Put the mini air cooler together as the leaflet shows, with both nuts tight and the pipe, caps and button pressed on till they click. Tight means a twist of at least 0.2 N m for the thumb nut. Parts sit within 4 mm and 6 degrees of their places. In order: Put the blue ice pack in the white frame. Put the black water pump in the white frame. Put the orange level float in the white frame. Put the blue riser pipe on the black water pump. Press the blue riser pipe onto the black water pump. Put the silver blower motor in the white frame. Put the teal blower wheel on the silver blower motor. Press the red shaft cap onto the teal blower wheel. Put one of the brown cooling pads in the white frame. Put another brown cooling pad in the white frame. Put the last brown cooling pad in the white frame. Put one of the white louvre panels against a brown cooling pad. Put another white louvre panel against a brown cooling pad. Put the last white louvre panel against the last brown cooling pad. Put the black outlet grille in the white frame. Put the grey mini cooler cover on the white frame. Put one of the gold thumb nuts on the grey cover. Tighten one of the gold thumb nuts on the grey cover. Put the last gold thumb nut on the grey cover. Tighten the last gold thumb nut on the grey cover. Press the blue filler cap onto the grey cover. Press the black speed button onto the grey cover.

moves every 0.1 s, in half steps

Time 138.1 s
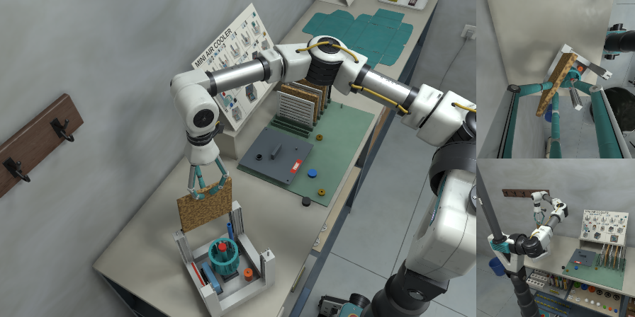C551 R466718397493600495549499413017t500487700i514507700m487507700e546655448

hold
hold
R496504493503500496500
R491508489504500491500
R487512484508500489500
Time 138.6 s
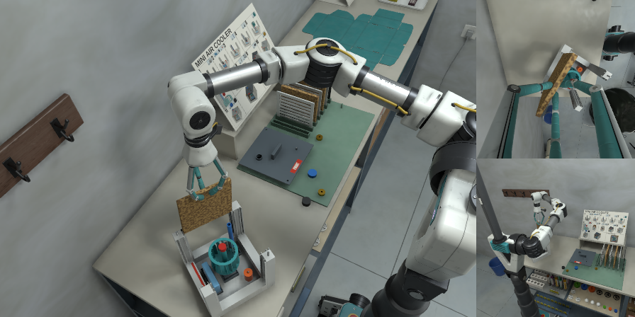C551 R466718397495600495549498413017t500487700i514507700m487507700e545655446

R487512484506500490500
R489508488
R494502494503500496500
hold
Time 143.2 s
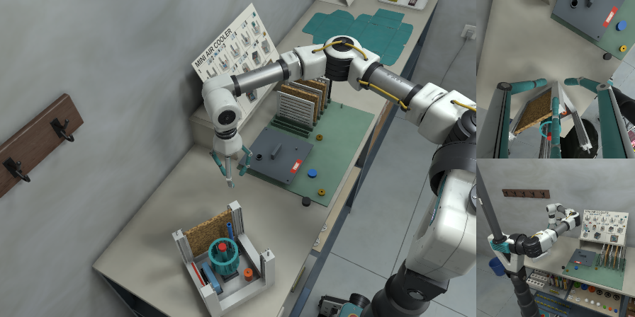C551 R484747433501600499586499448044t500472700i524514699m475514700e564670469

R579504639500444500500
R579504639500442500500
R580504636500442500500
R580504636500442500500
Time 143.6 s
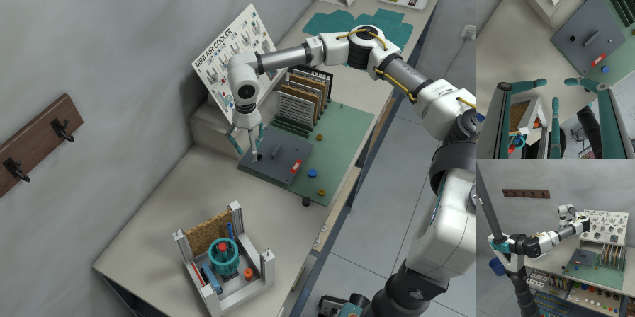C551 R497748457501600499598499480044t500472700i524514699m475514700e583671481

R581504638500442500500e598498537
R579504639500444500500
R579504639503444501500
R579504639503442501500
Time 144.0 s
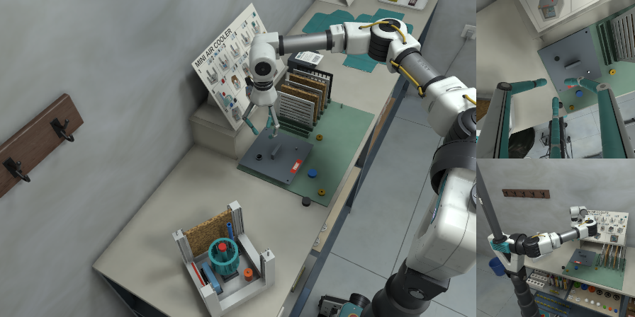C551 R511749482501600499599499514044t500472700i524514699m475514700e599671487

R579504639503442501500
R581502638500442500500
R581504638500442500500
R581504638500442500500
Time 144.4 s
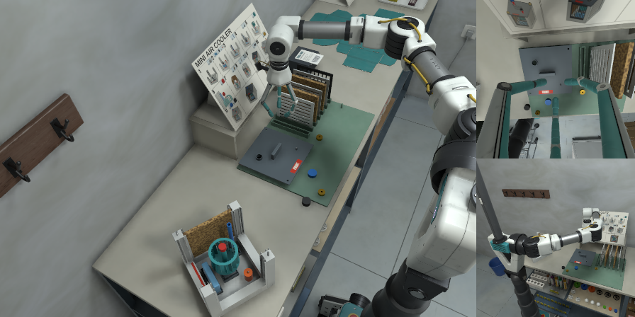C551 R525751506501600499589500546044t500472700i524514699m475514700e612672490

R579504639503442501500
R578502637503444501500
R572502627503448501500
R566502612503454501500
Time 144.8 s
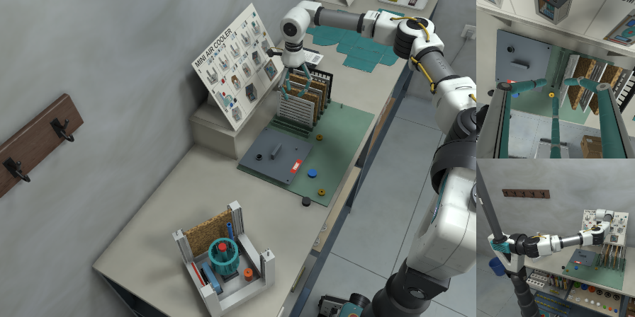C551 R536752528500600499571500570044t500472700i524514699m475514700e618673490

R553508587503462501500
R541514566503470501500
R526524543502480499500
R515532524502488499500
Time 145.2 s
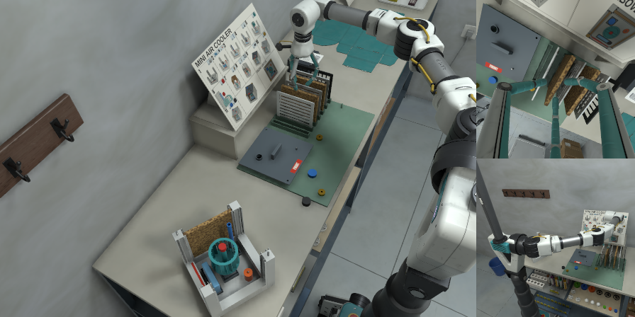C551 R546754544500600500553500585044t500472700i524514699m475514700e618675490

R507528508
R503516501
hold
hold
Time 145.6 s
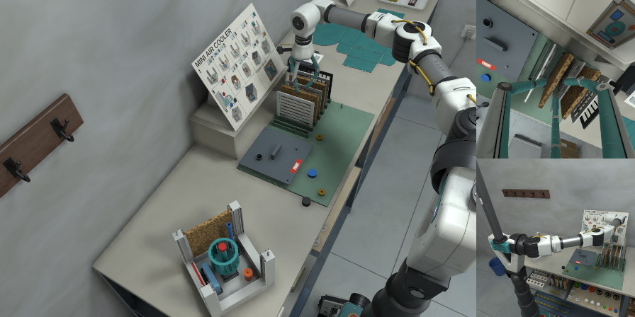C551 R547759546500600500551500586044t500472700i524514699m475514700e617676490

hold
R503508496t500505500i496498500m505498500
R504520495
R504530495t500505500i496498500m504498500
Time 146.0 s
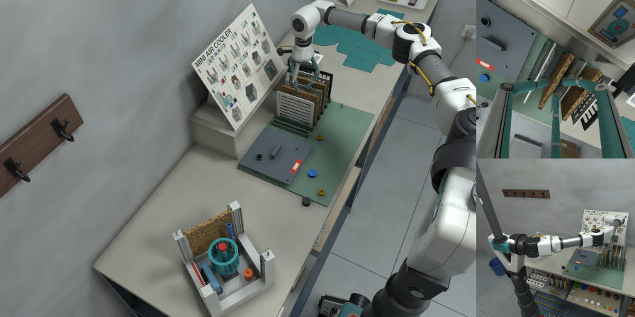C551 R547761546501600500551500586035t500476700i521512699m479512700e617677490

R503532496t500503499i497498499m503498499
R501528497t500508498i491495498m509495498
R502522495t500501500i499499500m501499500
R502512495t500505499i494497498m506496498
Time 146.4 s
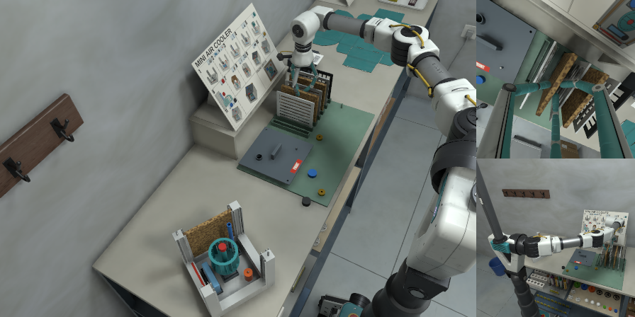C551 R547766546501600500551500586024t500481699i516509698m484509699e616679490

Rt500497501i503502501m496502501
Rt500497501
Ri504502502
R501496497
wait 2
